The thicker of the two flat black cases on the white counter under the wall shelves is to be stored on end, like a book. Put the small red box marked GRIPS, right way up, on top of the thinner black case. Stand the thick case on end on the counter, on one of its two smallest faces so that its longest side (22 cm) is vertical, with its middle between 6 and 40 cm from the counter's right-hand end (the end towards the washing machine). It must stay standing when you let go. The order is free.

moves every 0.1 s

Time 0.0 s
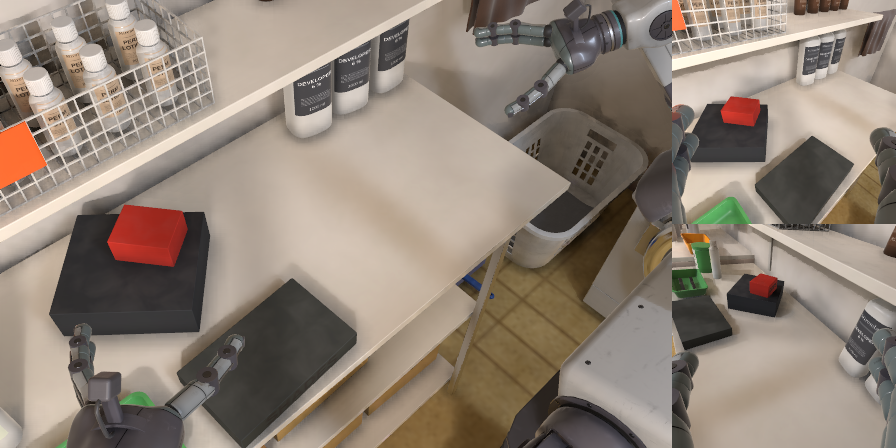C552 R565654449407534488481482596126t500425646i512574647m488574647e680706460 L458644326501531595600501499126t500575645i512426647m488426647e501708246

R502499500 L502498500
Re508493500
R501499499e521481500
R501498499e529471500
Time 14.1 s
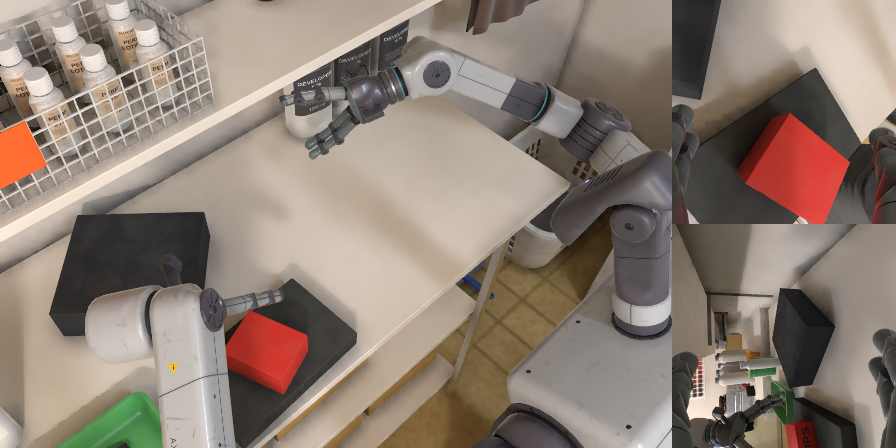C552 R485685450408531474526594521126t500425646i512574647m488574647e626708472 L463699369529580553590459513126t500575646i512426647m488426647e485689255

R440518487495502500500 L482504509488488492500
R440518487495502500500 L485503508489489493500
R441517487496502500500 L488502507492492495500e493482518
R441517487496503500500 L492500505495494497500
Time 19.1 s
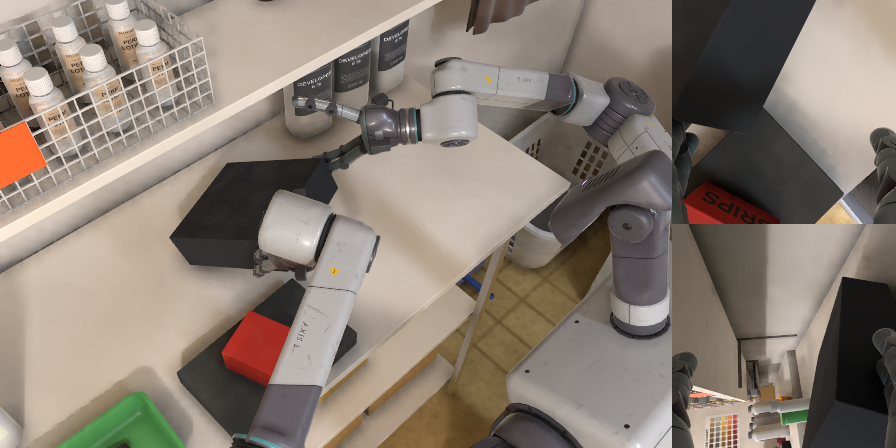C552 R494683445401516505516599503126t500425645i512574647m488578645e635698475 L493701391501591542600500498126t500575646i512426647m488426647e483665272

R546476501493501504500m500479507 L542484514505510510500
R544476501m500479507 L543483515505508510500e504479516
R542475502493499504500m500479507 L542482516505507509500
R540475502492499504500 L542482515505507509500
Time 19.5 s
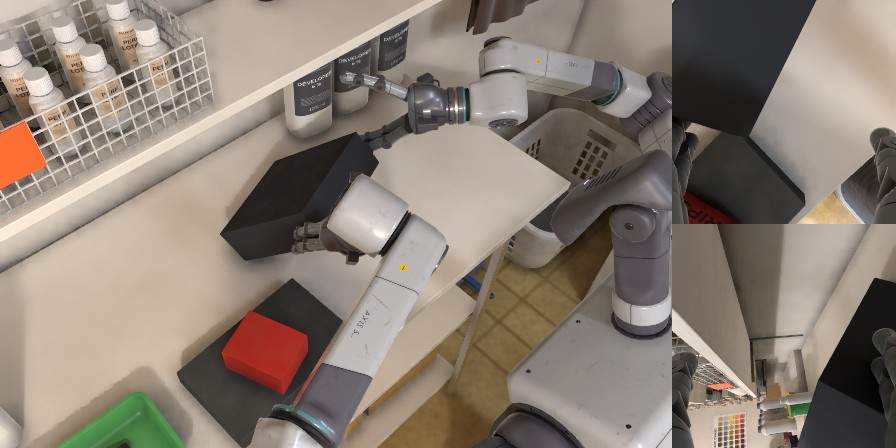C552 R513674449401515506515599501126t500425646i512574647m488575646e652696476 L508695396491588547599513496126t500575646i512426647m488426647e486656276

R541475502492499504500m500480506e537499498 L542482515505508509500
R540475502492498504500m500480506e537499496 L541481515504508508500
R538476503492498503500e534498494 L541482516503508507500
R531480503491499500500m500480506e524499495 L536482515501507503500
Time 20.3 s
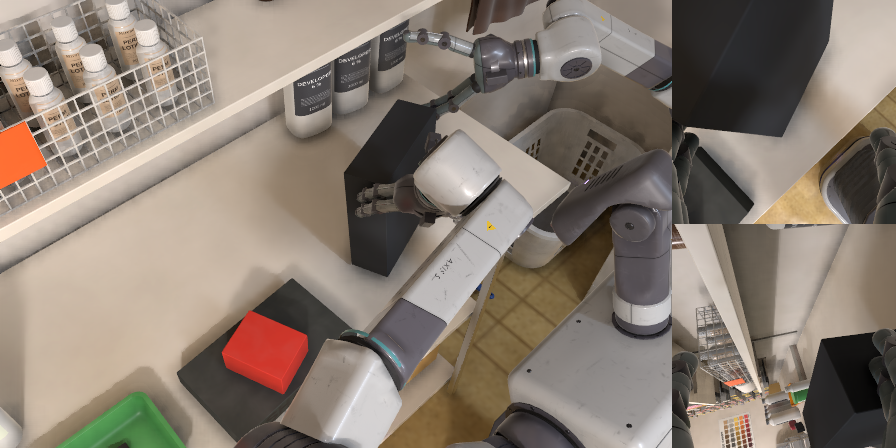C552 R537664457403526504525596491126t500425646i512574647m488573647e674693472 L531684403493588547599512492126t500575646i512425646m488426647e495639288

R501497498490501495500 L513490507496507492500i500521506
R501498497490501494500 L512490507496507492500
R501499498489501494500m500482505 L512491507496507492500i500523506
R501499498489501495500 L512491507496507492500
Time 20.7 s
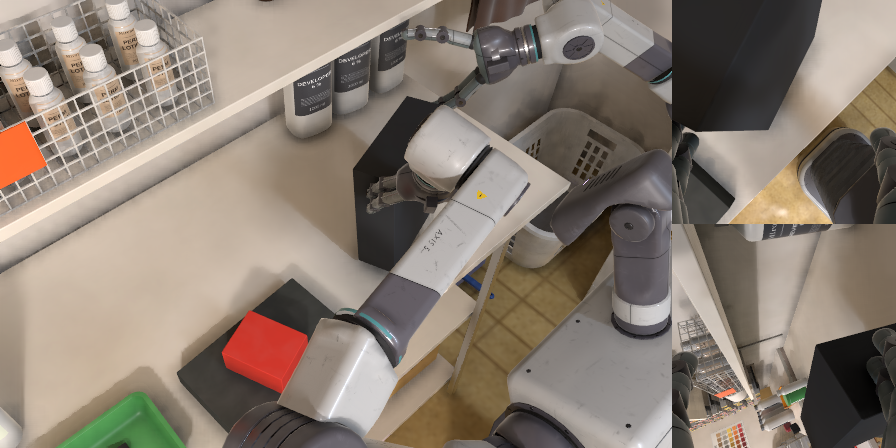C552 R539665460407538503537592484126t500425646i512574647m488572647e672691473 L535681405504591541600500491126t500575646i512424646m488426647e495638292

R501500497490501495500m500483505 L511493507496507492500i500524506
R500502497490502496500 L510496507497506493500
R499503496491502497500m500483505 L509498506498506495500i500525507
R498505494m500484505 L507501504
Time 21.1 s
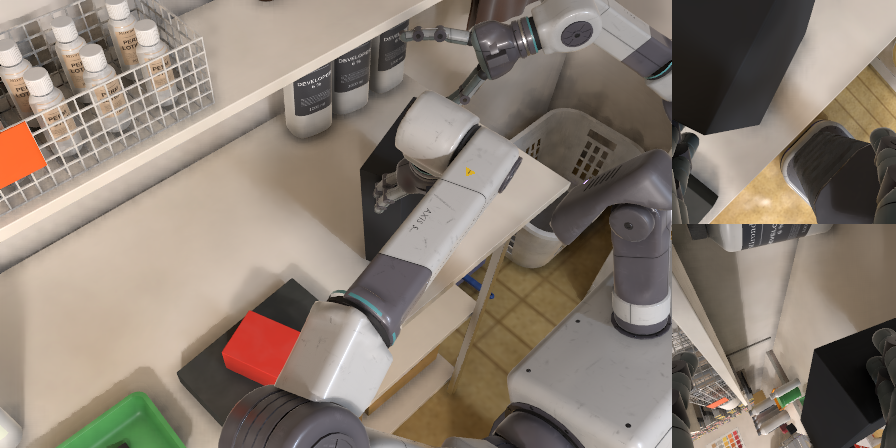C552 R540667462411546501545587479126t500425646i512574647m488572647e670690473 L537681406512593536599490491126t500575646i512424645m488426647e494638296

R498505491 L506504503501507499500i500526507
R497504491 Li500527507
Rm500490503 L504501504
Rm500492502 Li500529508
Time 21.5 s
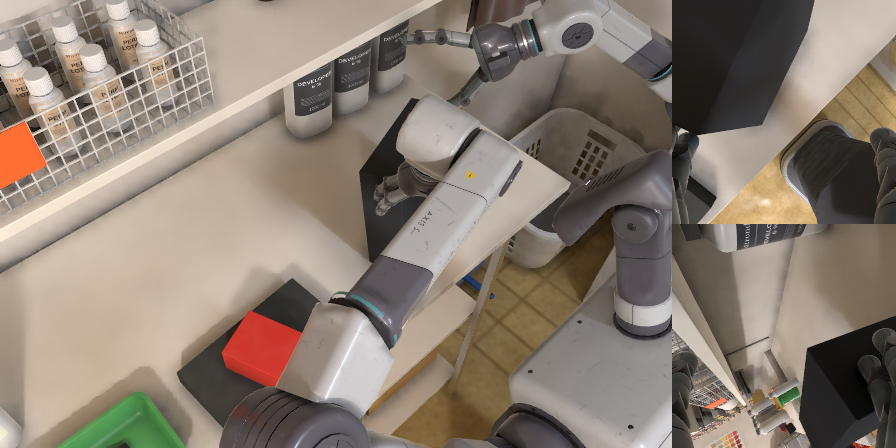C552 R540668462411546501545587478126t500425646i512574647m488566649e671691473 L538682406512592536599491491126t500575646i512422645m488426647e494638296

Rm500494502 Li500531508
Rm500496501
R496500491m500498501 Li500533509
R499500490m500499500 L507500502
R502500488m500501500 L510500500i500534509
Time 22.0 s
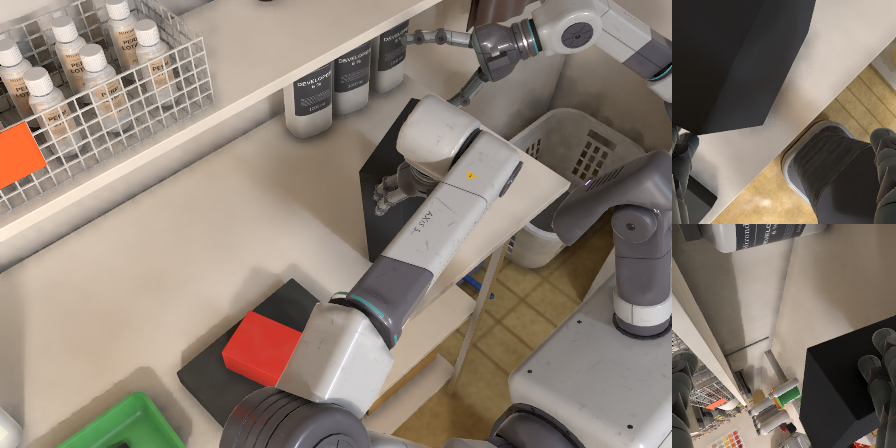C552 R541668462411546501545587478126t500425646i512574647m488567649e671691473 L538682406511592536599491491126t500575646i512423645m488426647e494638296

R504501487m500502500 L513500499e495503508
R505501487m500503500 L514500499i500534508e495503508
R506501488m500502499 L513500498e496503506
R506502491m500501500 L511499497
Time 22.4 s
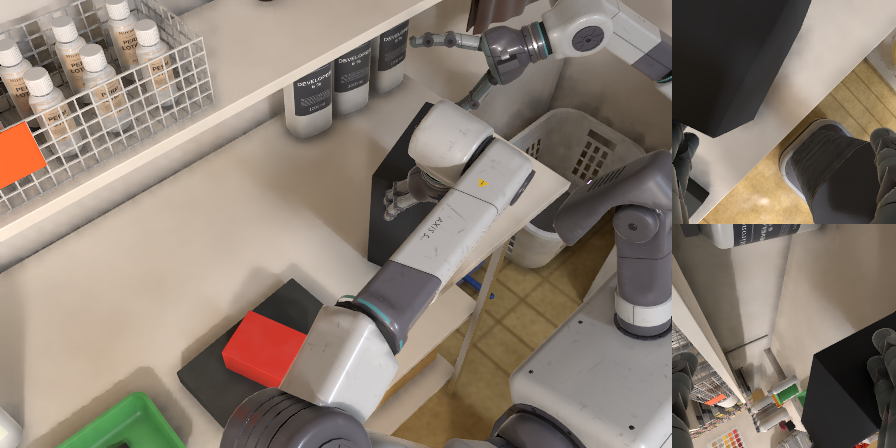C552 R544668460411546500545587478126t500425646i512574647m488573647e675691472 L541682403511593536599491491126t500575646i512425646m488426647e494638295

R504501497m500499500 L506499495i500533507
R505500502 L502499492
R510500508m500502499 L499499485i500528505
R516499514 L497499478i500518503
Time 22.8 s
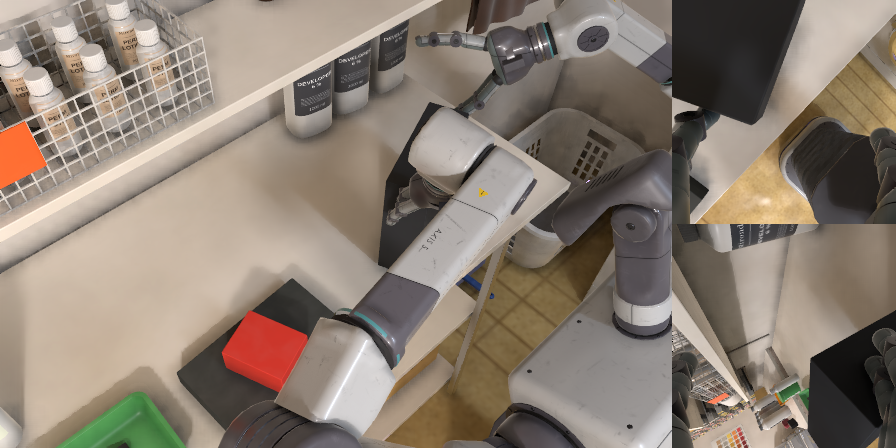C552 R547669461411545500543587476126t500425645i512574647m488572648e678692471 L541682400513592536599491488121t500575646i512449652m488426647e493639292

R527493519498501501500 L499494466i500504501
R536488521 L503488456i500479496
R542484520 L506484452i500473494e497517469
R542484518 L507483453499500500500i500476494e498517472
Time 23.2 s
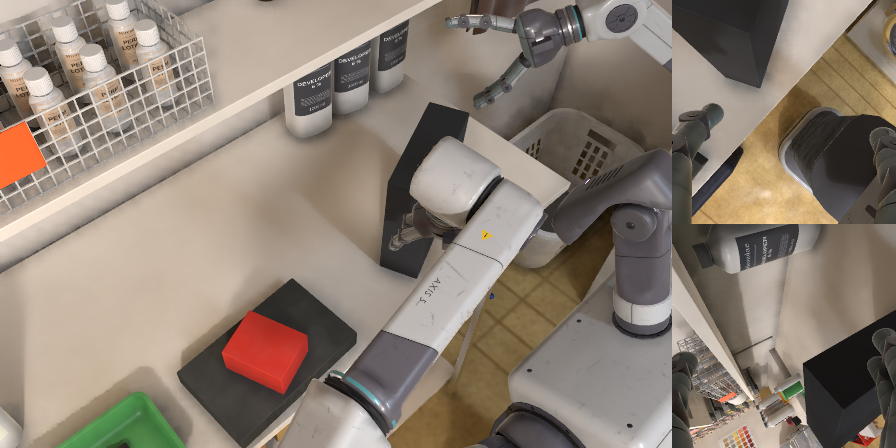C552 R561665470410544500542587474126t500425645i512574647m488573647e690694466 L542679384515592537598490485125t500575646i512440651m488426647e492646278

R532487513 L505487464i500486496
R521491510 L503491475i500494498
R510494505 L502494487
R504497501 L501497494
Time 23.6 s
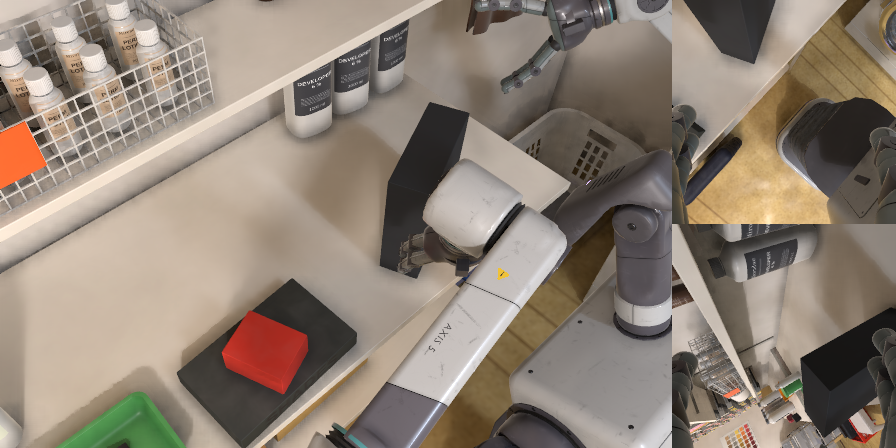C552 R570661474410544500542587474126t500425645i512574647m488573647e696694463 L544675373514592536598490485126t500575645i512427647m488426647e492650271

hold
hold
hold
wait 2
R498499498 L499499498
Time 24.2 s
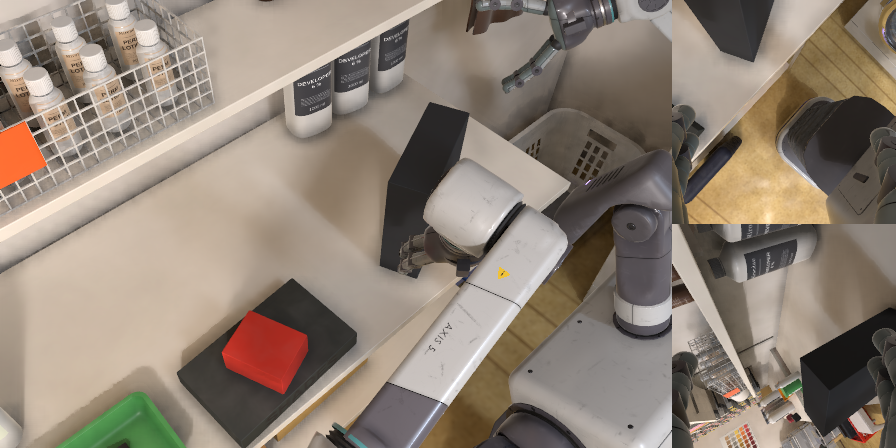C552 R571661474410544500542587474126t500425645i512574647m488573647e696694463 L544675373515592536598490485126t500575645i512426647m488426647e492650271

hold
R499499498
R500499498 L500499498
hold
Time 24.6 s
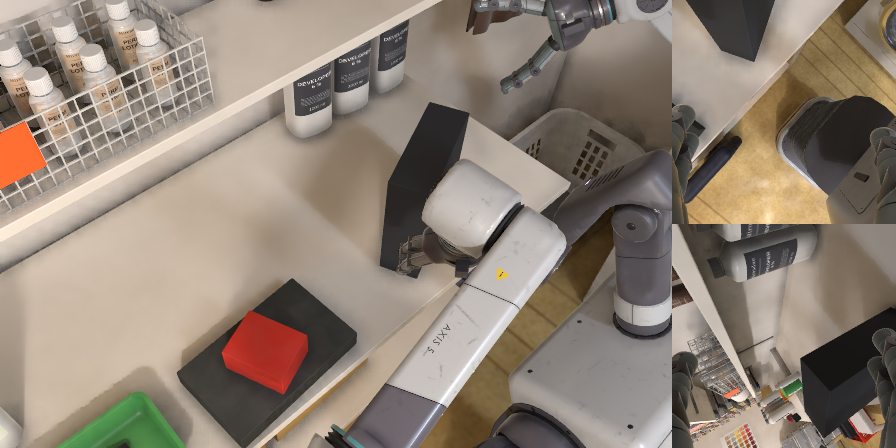C552 R570661474410544500542587474126t500425645i512574647m488573647e695694463 L543675372515592536598490485126t500575645i512426647m488426647e492650271

hold
hold
hold
hold
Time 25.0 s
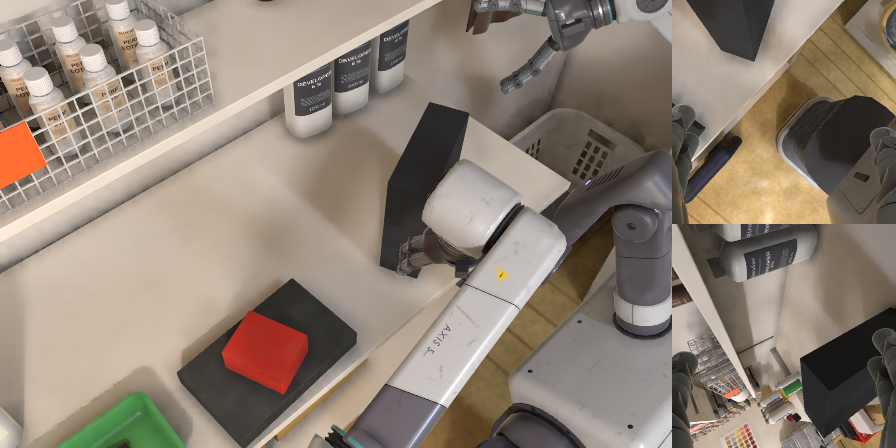C552 R570661474410544500542587474126t500425645i512574647m488573647e695694463 L543675372515592536598490485126t500575645i512426647m488426647e492650271

done
